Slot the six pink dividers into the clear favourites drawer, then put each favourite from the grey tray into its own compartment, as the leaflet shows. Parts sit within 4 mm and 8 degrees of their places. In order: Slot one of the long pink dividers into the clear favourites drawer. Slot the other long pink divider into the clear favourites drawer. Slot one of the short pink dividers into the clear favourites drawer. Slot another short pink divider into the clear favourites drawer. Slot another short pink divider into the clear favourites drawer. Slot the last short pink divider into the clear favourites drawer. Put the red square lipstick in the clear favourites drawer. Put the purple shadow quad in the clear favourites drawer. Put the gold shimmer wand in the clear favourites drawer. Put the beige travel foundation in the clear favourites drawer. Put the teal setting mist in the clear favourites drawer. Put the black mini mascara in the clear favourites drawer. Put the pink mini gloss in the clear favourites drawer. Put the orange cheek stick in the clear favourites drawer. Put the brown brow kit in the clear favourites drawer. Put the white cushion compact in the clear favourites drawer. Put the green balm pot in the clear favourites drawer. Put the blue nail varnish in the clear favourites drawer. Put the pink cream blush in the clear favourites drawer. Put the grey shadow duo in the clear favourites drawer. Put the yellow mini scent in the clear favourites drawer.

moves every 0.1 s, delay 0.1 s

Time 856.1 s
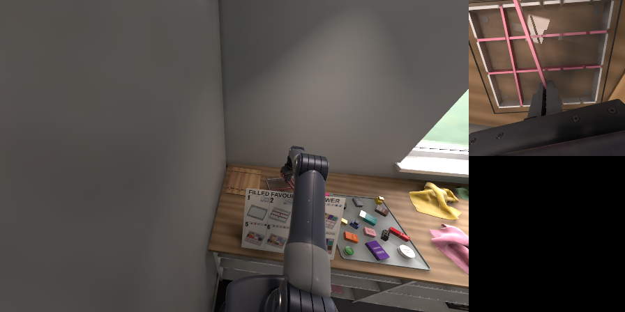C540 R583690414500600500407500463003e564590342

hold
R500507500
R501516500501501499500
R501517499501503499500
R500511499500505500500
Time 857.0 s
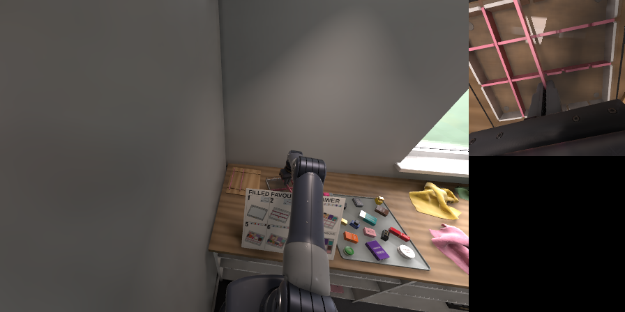C540 R583697414501600500403501477003e564595344

R500505499501504500500
R500506499
R500508499
R500510499
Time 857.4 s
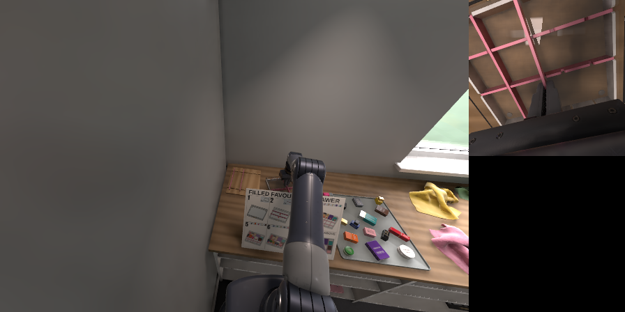C540 R583700414501600501401501485003e564596344

R500510499
R500508500
R500504500
R500502499500500500500
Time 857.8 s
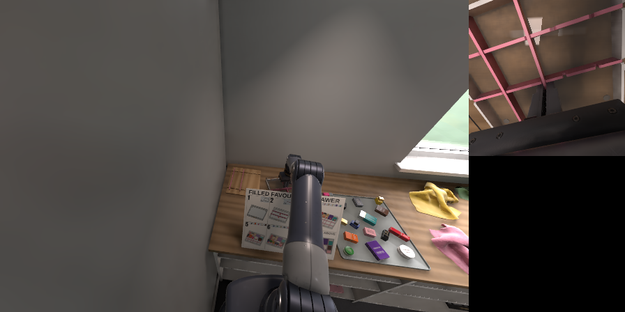C540 R583704414501600501401501485003e564600345

hold
hold
R500502499500500500510
hold
hold
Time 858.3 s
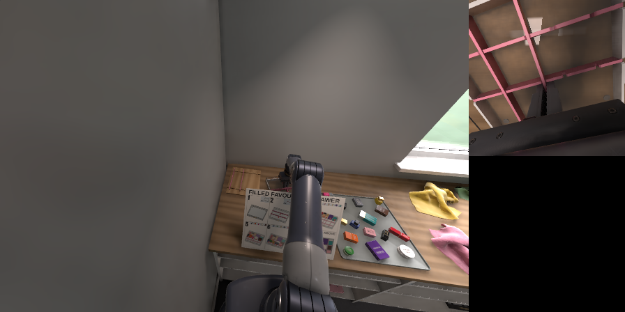C540 R583704414501600501401501485009e564600345

hold
R500493499
R500484499
R500475499
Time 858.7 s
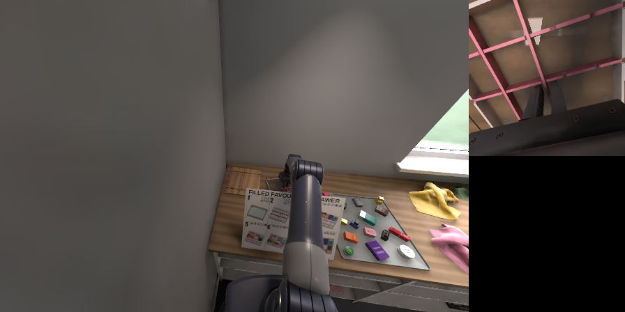C540 R583703414501600501401501485013e564600345

R499470499500499500500
R493471500500492500505
R483476501500481500500
R475483502500472500500
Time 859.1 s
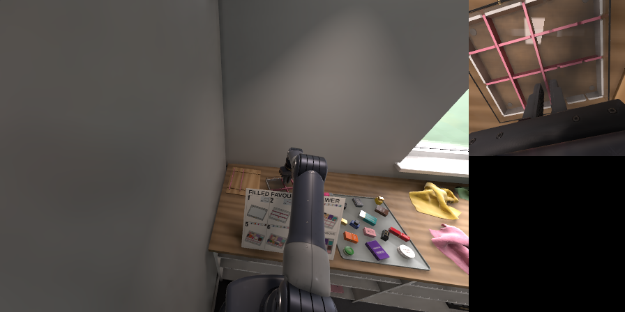C540 R581691414501600501403501476018e563591343

R470492502500466500500
R468497503500464500500
R468498503500463500500
R468498503500463500500
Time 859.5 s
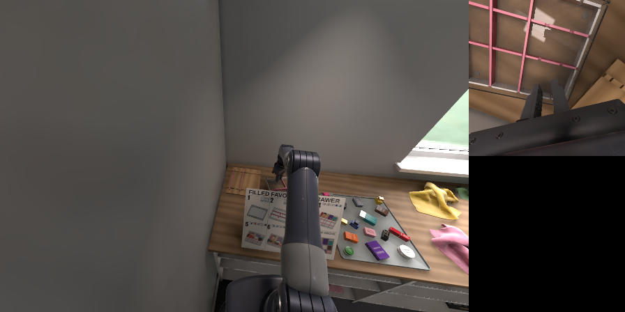C540 R566688416501600501432501426018e555587343

R468498503500463500500
R468498502500463500500
R468498502500464500500
R468498503500464500500
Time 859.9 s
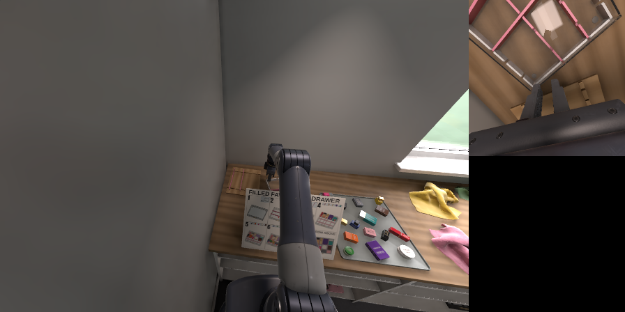C540 R554687417501600501476501403018e549586343

R468498503500464500500
R468498503500463500500
R469497503500463500500
R469497502500463500500
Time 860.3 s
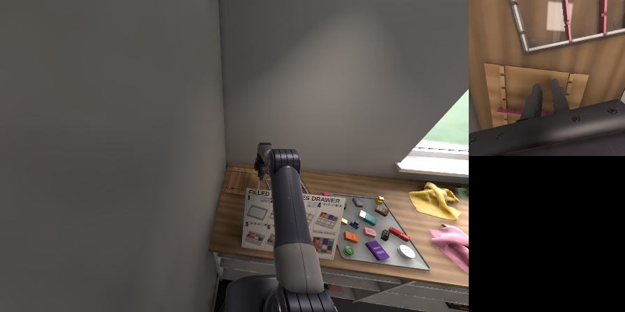C540 R539686418501600501531500405018e541587344

R469498502500464500500
R468498503500464500500
R468498503500463500500
R469498502500464501500
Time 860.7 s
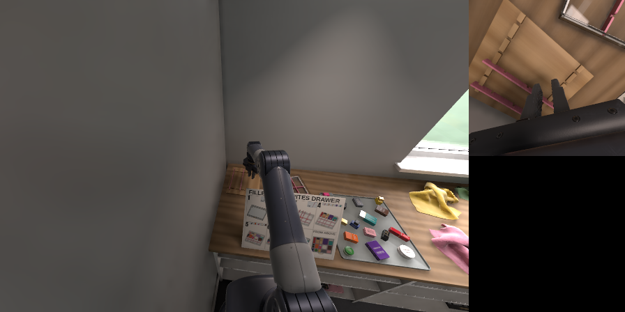C540 R525686420501600501577500437018e534588344

R470498502500465501500
R476501502500472500500
R485507501500482500500
R493508500500490500500
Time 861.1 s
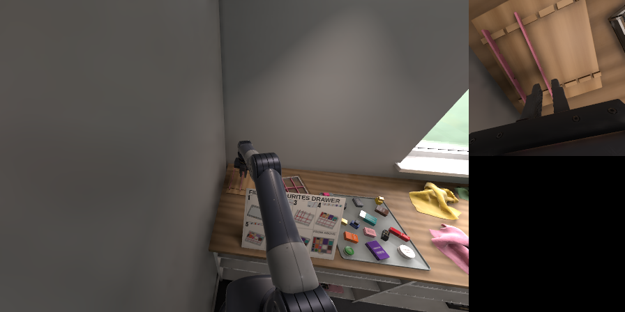C540 R514686421501600500598499478018e527592345

R498503500
R500500499
hold
hold
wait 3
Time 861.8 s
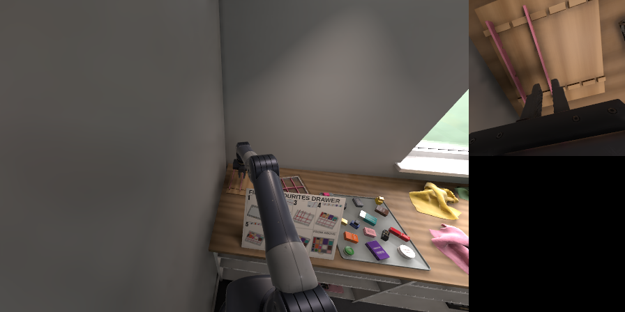C540 R512688421501600500599499484018e526594345

R502499499
hold
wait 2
R500508499
R500517500
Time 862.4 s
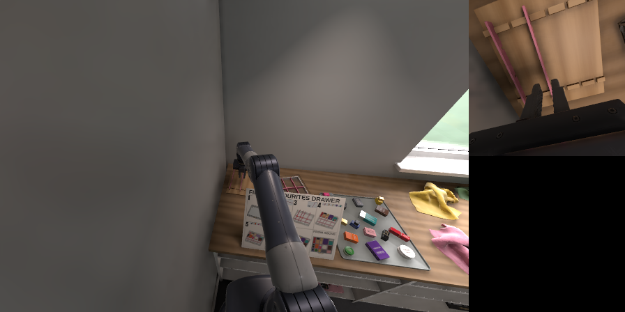C540 R512689421501600501599499484018e526595345

R500521500
R500520500
R500517499
R500515499
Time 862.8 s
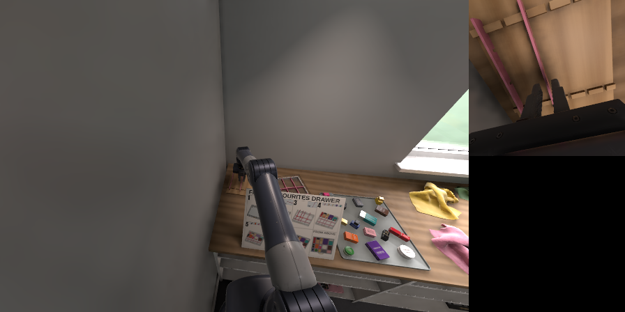C540 R512698421501600500599499484018e526600347

R500511499
R500510499
R501505500
R501501499
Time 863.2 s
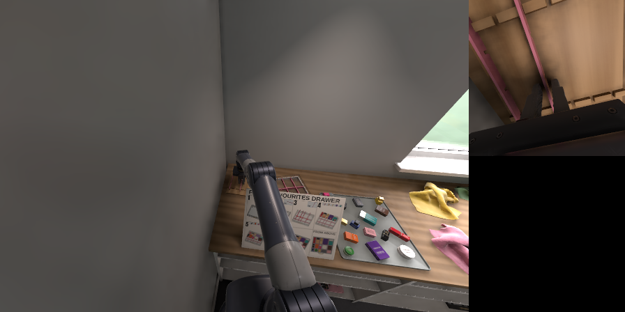C540 R512703421501600500599499484018e526604347

hold
R500499499500500501482
hold
R501499499500500500500
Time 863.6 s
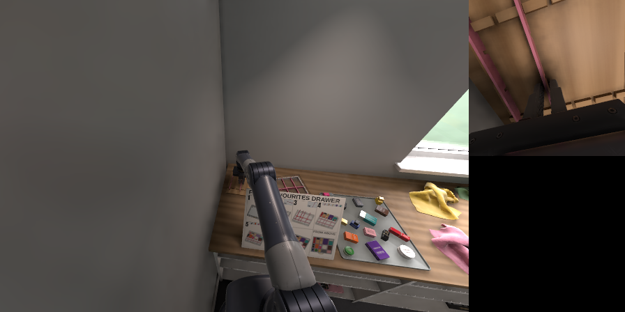C540 R512703421500600500599500484004e526604348

hold
hold
hold
R501488499
R501476499
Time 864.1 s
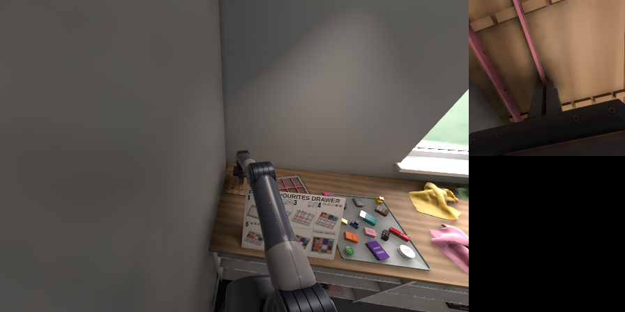C540 R512701421500600500599500484003e526603347

R503467499500502500500
R506466498500507500500
R516473497500518500500
R526484496500529500500
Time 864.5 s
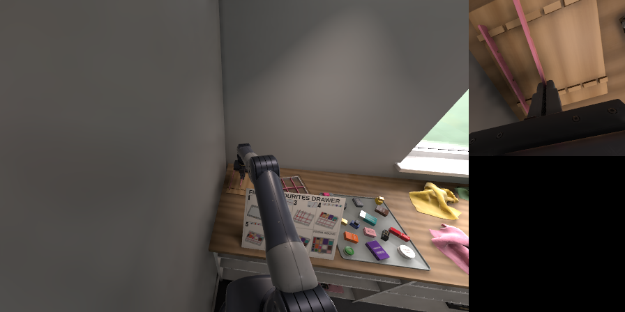C540 R515688421500600501596500471003e528593345

R531493495500534500500
R531497495500536500500
R531499495499536500500
R532499495500537500500
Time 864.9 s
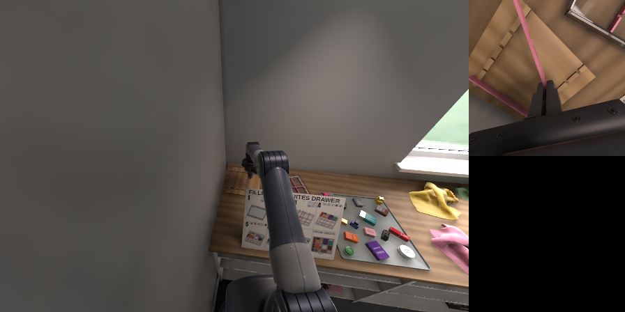C540 R529687419500600500567500425003e535588344

R531500495500536500500
R531500495500536500500
R531499495500536500500
R531499495500536500500
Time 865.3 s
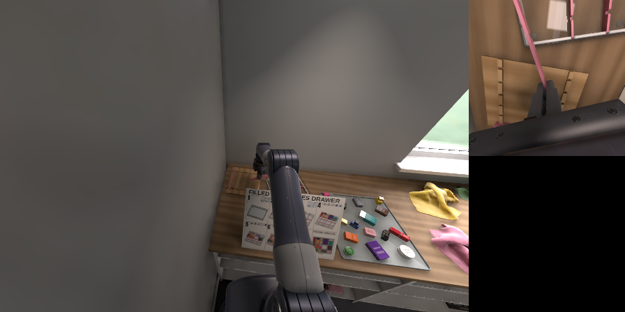C540 R541687418500600500524500403003e540587344

R531499495500536500500
R531500495500536499500
R531500495500536499500
R530500495500535500500
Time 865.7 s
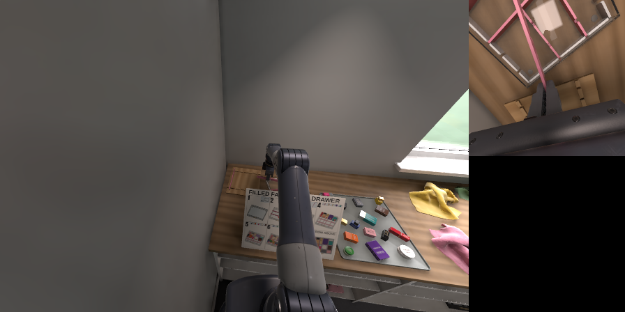C540 R554687416501600500469501405003e548585343

R531500494500536500500
R531500494500536500500
R530499495500535500500
R528500496500533500500
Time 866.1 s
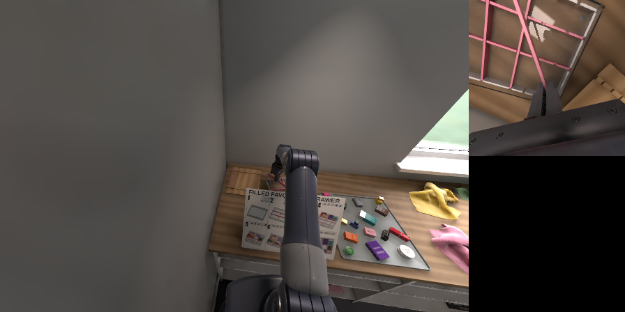C540 R570687414501600500420501441003e557586342

R520504496500524500500
R512508497500514499500
R506505499500506499500
hold
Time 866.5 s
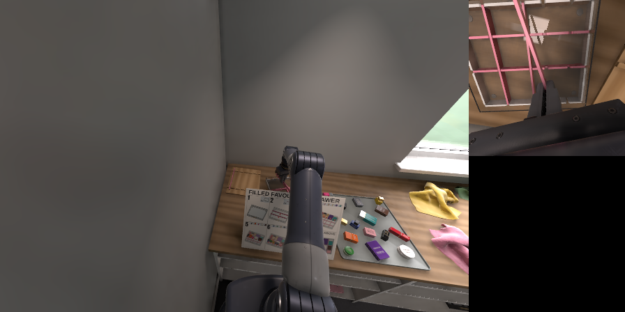C540 R576690413501600500407501462003e560588342

R500499499
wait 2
R500499499500501500500
R499504499
R499512499
